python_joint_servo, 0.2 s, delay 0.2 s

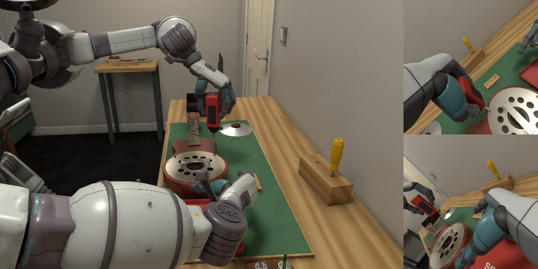R joints 120 67 -117 95 0 47 148, 670 -245 150, -40 85 -34, 90 43 0, 80, tips 22 -10 153, 22 126 154, 9 54 93. L joints 122 40 -87 122 60 -81 73, 664 15 240, 0 -1 -100, -98 21 0, 36, tips 21 -26 153, 29 -82 154, 6 -83 154. Torso joints 426. Base. Camera 641 -881 585, -2 90 -43, 100 1 -2
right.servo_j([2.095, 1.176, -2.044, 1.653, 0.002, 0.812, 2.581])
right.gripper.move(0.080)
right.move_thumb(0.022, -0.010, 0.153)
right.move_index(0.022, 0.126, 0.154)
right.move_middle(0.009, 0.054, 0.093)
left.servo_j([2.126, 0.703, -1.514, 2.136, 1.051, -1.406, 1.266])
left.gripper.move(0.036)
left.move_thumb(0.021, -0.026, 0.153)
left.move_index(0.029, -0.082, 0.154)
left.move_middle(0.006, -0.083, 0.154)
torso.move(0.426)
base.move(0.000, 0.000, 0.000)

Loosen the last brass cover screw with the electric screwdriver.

right.servo_j([2.095, 1.175, -2.043, 1.652, 0.002, 0.813, 2.581])
right.gripper.move(0.079)
left.servo_j([2.125, 0.703, -1.513, 2.135, 1.053, -1.409, 1.263])
left.gripper.move(0.021)
left.move_thumb(0.023, -0.052, 0.147)
left.move_index(0.029, -0.065, 0.149)
left.move_middle(0.007, -0.073, 0.150)
